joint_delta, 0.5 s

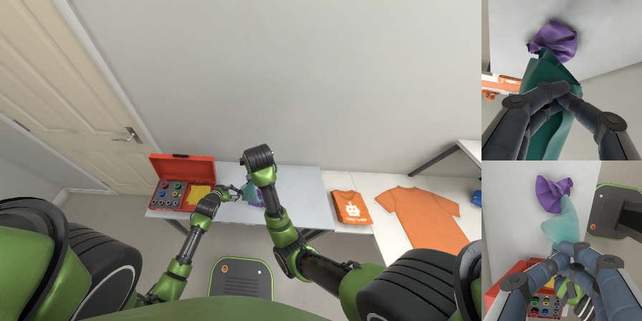R joints -32 12 125 -11 -98 -168, 471 -4 337, 0 0 -100, -97 -24 0, 0, tips 0 1 144, 12 5 148, -12 -3 144. L joints -14 -21 113 -2 -31 -115, 468 47 166, 39 -67 -63, 87 50 0, 0, tips 0 3 145, 12 0 146, -12 -3 148. Torso joints 754. Base. Camera 106 7 951, 59 5 -81, 8 -100 0

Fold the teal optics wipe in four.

R569452537495509515500t500526482i500473485m500482489 L497534563512341418500t500479488i500515492m500519490 B500500500
